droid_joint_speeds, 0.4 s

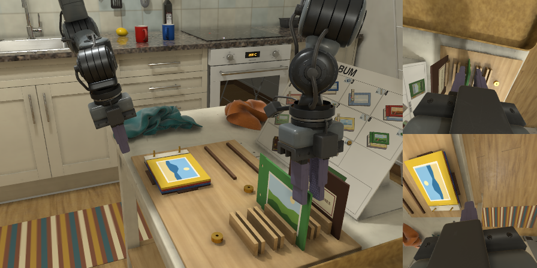R joints -15 -6 -23 105 11 -93 -9, 308 -39 907, -6 20 -98, 33 -92 -21, 0. L joints 66 34 -87 58 -64 -16 130, 591 318 948, 13 4 -99, 34 -94 0, 24. Torso joints 612. Base. Camera 1111 114 1283, -92 4 -40, 4 100 1

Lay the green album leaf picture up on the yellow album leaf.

[0.00, 0.00, 0.00, 0.00, 0.00, 0.00, 0.00, 1.00, -0.11, -0.12, -0.03, -0.25, 0.17, 0.04, -0.14, 0.75, 0.000, 0.000, 0.000, 0.000]
